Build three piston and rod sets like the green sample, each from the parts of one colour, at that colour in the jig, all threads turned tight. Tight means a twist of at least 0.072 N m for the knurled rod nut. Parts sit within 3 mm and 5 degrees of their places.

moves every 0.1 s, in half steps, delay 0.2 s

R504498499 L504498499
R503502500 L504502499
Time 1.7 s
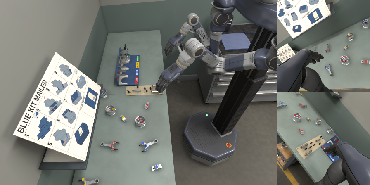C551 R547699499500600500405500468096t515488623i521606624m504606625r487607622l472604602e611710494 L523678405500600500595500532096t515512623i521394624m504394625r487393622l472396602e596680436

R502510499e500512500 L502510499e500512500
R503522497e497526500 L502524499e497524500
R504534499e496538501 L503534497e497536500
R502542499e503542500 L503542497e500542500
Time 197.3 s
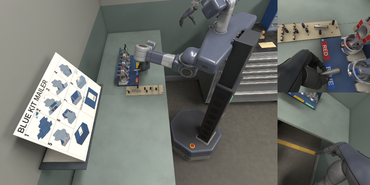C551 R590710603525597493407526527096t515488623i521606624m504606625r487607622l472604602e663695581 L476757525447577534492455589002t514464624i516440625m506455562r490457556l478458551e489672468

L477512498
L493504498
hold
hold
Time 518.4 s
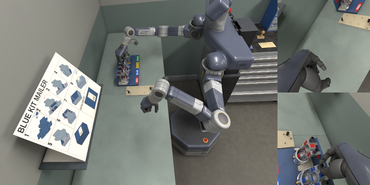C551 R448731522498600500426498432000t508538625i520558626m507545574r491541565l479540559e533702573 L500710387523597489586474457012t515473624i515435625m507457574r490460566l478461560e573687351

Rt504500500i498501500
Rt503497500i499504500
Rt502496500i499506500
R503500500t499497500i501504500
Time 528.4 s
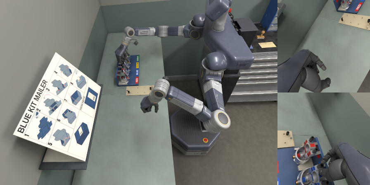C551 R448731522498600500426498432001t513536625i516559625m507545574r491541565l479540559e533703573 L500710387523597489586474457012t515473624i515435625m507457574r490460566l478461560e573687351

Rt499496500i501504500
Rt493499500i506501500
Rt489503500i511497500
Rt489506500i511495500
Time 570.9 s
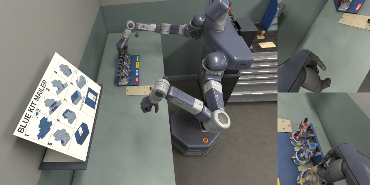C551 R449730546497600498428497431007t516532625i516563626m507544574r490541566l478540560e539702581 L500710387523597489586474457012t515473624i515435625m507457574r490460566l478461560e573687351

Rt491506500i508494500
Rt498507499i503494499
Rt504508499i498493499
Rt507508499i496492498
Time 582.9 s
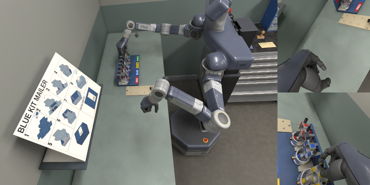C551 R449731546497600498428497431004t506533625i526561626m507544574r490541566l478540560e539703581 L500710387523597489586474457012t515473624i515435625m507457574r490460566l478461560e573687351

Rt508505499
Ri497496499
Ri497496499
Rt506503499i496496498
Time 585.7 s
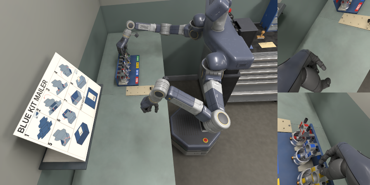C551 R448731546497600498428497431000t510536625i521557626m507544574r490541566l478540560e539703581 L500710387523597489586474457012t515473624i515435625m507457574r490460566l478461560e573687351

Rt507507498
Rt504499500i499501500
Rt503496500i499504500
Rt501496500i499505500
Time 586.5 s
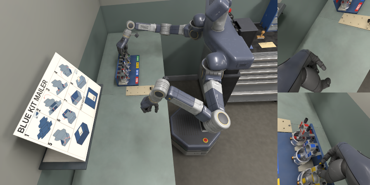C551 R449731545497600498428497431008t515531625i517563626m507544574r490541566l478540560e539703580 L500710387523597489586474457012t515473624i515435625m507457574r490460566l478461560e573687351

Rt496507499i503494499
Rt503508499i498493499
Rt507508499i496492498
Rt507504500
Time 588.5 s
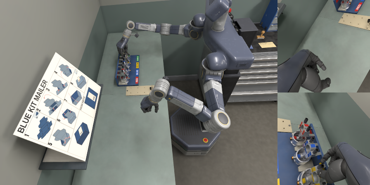C551 R449731545497600498428497431007t512531625i519563626m507544574r490541566l478540560e539703581 L500710387523597489586474457012t515473624i515435625m507457574r490460566l478461560e573687351

Rt500507499i500493499
Rt505508499i496492498
Rt507508499i496492498
Rt506504500i497495499
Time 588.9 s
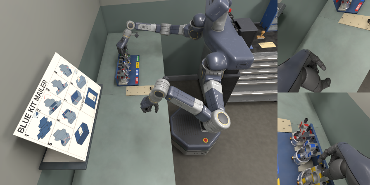C551 R449731545497600498428497431000t505538624i526556626m507544574r490541566l478540560e539703580 L500710387523597489586474457012t515473624i515435625m507457574r490460566l478461560e573687351

Rt506504500i497496499
Rt507503499
Rt508504499i497496498
Rt508504498i496496498
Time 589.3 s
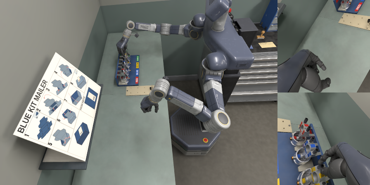C551 R449731545497600498428497431000t507539625i523556626m507544574r490541566l478540560e539703581 L500710387523597489586474457012t515473624i515435625m507457574r490460566l478461560e573687351

Rt508505498i495496498
Rt508506498
Rt507507498i497494498
Rt506507498
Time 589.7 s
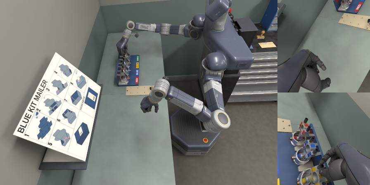C551 R449731546497600498428497431000t511536625i518558626m507544574r490541566l478540560e539703580 L500710387523597489586474457012t515473624i515435625m507457574r490460566l478461560e573687351

Rt503498500i499502500
Rt502496500i499505500
Rt501496500i500505500
Rt496498500i504503500
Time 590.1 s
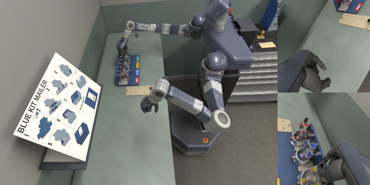C551 R448731546497600498428497431003t515534625i515560626m507544574r490541566l478540560e539703581 L500710387523597489586474457012t515473624i515435625m507457574r490460566l478461560e573687351

Rt491501500i509499500
Rt488504500i511495500
Rt491506500i508494500
Rt497507499i502494499
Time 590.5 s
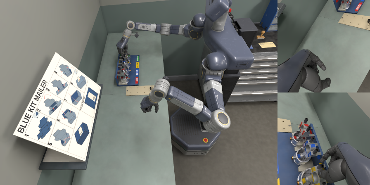C551 R449731545497600498428497431006t510532625i522563626m507544574r490541566l478540560e539703580 L500710387523597489586474457012t515473624i515435625m507457574r490460566l478461560e573687351

Rt504508499i498493499
Rt507508499i496492498
Rt507504500i497495499
Ri497496499
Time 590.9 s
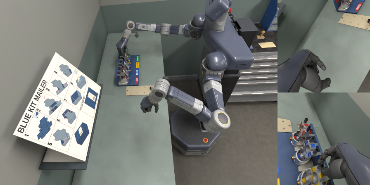C551 R449731545497600498428497431000t506539624i526555626m507544574r490541566l478540560e539703580 L500710387523597489586474457012t515473624i515435625m507457574r490460566l478461560e573687351

Rt506504499
Rt507504499i497496498
Rt508504499i496496498
Ri495496498
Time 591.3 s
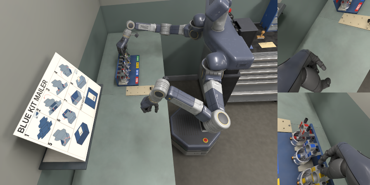C551 R449731546497600498428497431000t508538625i524556626m507544574r490541566l478540560e539703581 L500710387523597489586474457012t515473624i515435625m507457574r490460566l478461560e573687351

Rt508505498i495495498
Rt508506498
hold
Rt504500500i499501500
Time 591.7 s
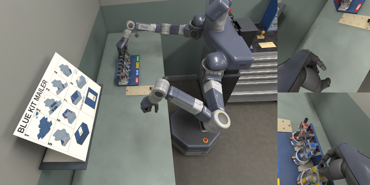C551 R449731545497600498428497431001t512536625i517558626m507544574r490541566l478540560e539703580 L500710387523597489586474457012t515473624i515435625m507457574r490460566l478461560e573687351

Rt503497500i499504500
Rt502496500i499505500
Rt498497500i502503500
Rt492499500i507501500
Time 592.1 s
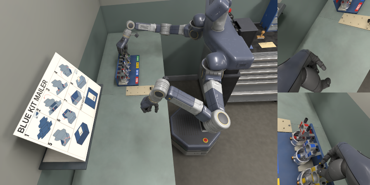C551 R449731546497600498428497431003t516534625i516560626m507544574r490541566l478540560e539703581 L500710387523597489586474457012t515473624i515435625m507457574r490460566l478461560e573687351

R501500502t488503500i510497500
Rt489506500i510495500
Rt495507499i505494499
Rt502508499i500493499
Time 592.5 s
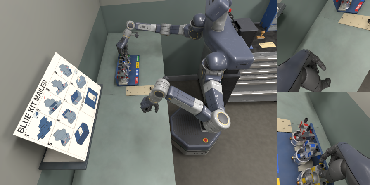C551 R448731546497600498428497431005t507532625i524562626m507544574r490541566l478540560e539703580 L500710387523597489586474457012t515473624i515435625m507457574r490460566l478461560e573687351

R503498500t506508499i496492499
Rt507505500
Ri496496499
Rt506503499
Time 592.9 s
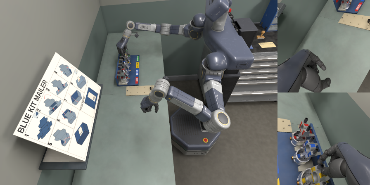C551 R448731546497600498428497431000t506540625i525555626m507544574r490541566l478540560e539703580 L500710387523597489586474457012t515473624i515435625m507457574r490460566l478461560e573687351

Rt507503499i497496498
Rt507504498i496496498
Rt508504498i496496498
Rt508505498i496495498
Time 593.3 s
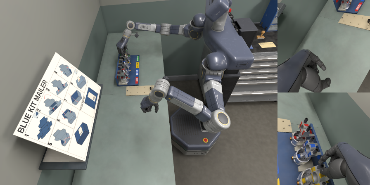C551 R448731545497600498428497431000t508538625i523556626m507544574r490541566l478540560e539703580 L500710387523597489586474457012t515473624i515435625m507457574r490460566l478461560e573687351

Rt508506498i496495498
Rt507507498
Rt504500500i498501500
Rt503498500i499503500
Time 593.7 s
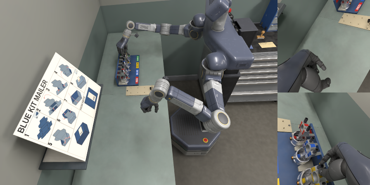C551 R448731546497600498428497431001t513535625i517558626m507544574r490541566l478540560e539703580 L500710387523597489586474457012t515473624i515435625m507457574r490460566l478461560e573687351

Rt502496500i499505500
Rt500497500i501504500
Rt494498500i505502500
Rt490502500i510498500
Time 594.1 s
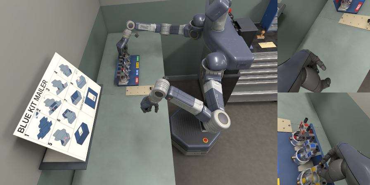C551 R449731546497600498428497431006t517532625i515562626m507544574r490541566l478540560e539703580 L500710387523597489586474457012t515473624i515435625m507457574r490460566l478461560e573687351

Rt488505500i511495500
Rt492506500i507494500
Rt499507499i501493499
Rt505508499i497492498
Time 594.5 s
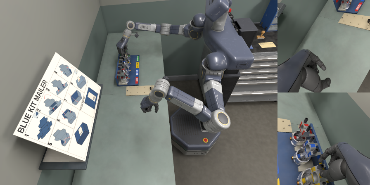C551 R448731546497600498428497431003t505534625i526560626m507544574r490541566l478540560e539703580 L500710387523597489586474457012t515473624i515435625m507457574r490460566l478461560e573687351

Rt507508499i496492498
Rt506504500i496496499
Rt506504500
Rt507503499
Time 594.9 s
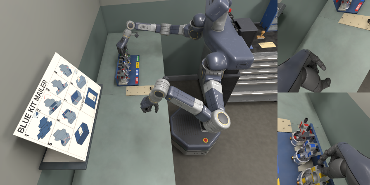C551 R448731546497600498428497431000t506540625i525555626m507544574r490541566l478540560e539703580 L500710387523597489586474457012t515473624i515435625m507457574r490460566l478461560e573687351

Ri497496498
Rt508504498i496496498
Rt508505498i495496498
Rt508506498i496495498
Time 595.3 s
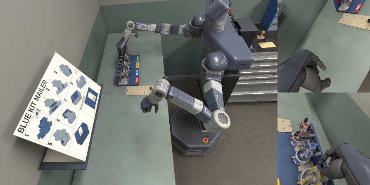C551 R448731546497600498428497431000t508537625i522557626m507544574r490541566l478540560e539703580 L500710387523597489586474457012t515473624i515435625m507457574r490460566l478461560e573687351

Rt508507498i497494498
hold
Rt504499500i499502500
Rt502496500i499504500
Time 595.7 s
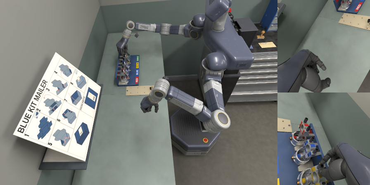C551 R448731546497600498428497431001t514535625i516559626m507544574r490541566l478540560e539703580 L500710387523597489586474457012t515473624i515435625m507457574r490460566l478461560e573687351

Rt501496500i500505500
Rt497497500i503503500
Rt491500500i508500500
Rt488504500i511496500
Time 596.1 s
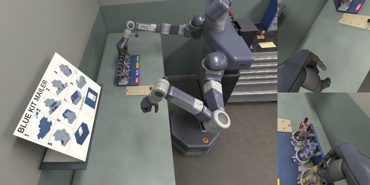C551 R449731546497600498428497431007t516532625i515563626m507544574r490541566l478540560e539703580 L500710387523597489586474457012t515473624i515435625m507457574r490460566l478461560e573687351

Rt490506500i510495500
Rt496507499i504494499
Rt503508499i498493499
Rt506508499i495492498
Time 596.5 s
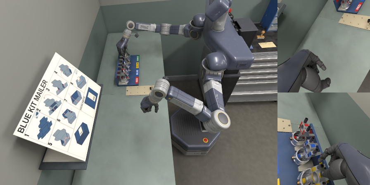C551 R448731546497600498428497431002t504535625i528559626m507544574r490541566l478540560e539703580 L500710387523597489586474457012t515473624i515435625m507457574r490460566l478461560e573687351

Rt507505500i496494499
Ri497496499
Rt506503499i497496499
Rt507503499
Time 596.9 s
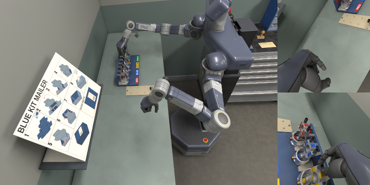C551 R448731546497600498428497431000t507539625i524555626m507544574r490541566l478540560e539703580 L500710387523597489586474457012t515473624i515435625m507457574r490460566l478461560e573687351

Rt508504498i497496498
Rt508505498i496496498
Rt508505498i495495498
Rt508506498
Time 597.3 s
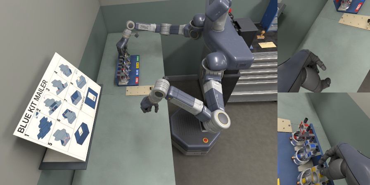C551 R448731546497600498428497431000t509537625i522557626m507544574r490541566l478540560e539703580 L500710387523597489586474457012t515473624i515435625m507457574r490460566l478461560e573687351

Rt507507498i498494498
Rt504500500i499501500
Rt503497500i499503500
Rt502496500i499505500
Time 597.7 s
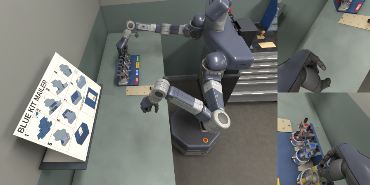C551 R448731546497600498428497431001t515535625i516559626m507544574r490541566l478540560e539703580 L500710387523597489586474457012t515473624i515435625m507457574r490460566l478461560e573687351

Rt499497500i501504500
Rt493499500i506501500
Rt489503500i510497500
Rt488505500i510495500
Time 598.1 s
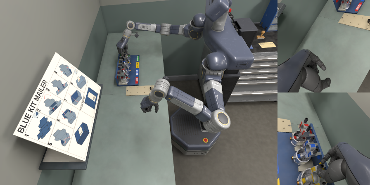C551 R449731546497600498428497431007t517532625i516563626m507544574r490541566l478540560e539703580 L500710387523597489586474457012t515473624i515435625m507457574r490460566l478461560e573687351

Rt494506499i506494499
Rt500507499i500493499
Rt505508499i496492498
Rt506508499i495492498
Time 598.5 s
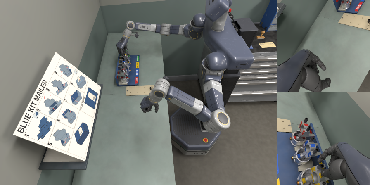C551 R448731546497600498428497431000t504536625i527558626m507544574r490541566l478540560e539703580 L500710387523597489586474457012t515473624i515435625m507457574r490460566l478461560e573687351

Rt506504500i497496499
Rt507503500
Ri497496498
Rt507504499
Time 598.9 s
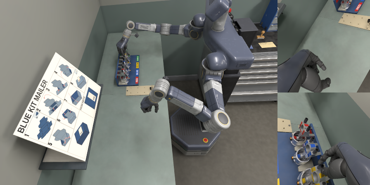C551 R449731545497600498428497431000t506539625i524555626m507544574r490541566l478540560e539703580 L500710387523597489586474457012t515473624i515435625m507457574r490460566l478461560e573687351

Rt508504498i496496498
Rt509505498i496495498
Rt509505498i496495498
Ri497494498
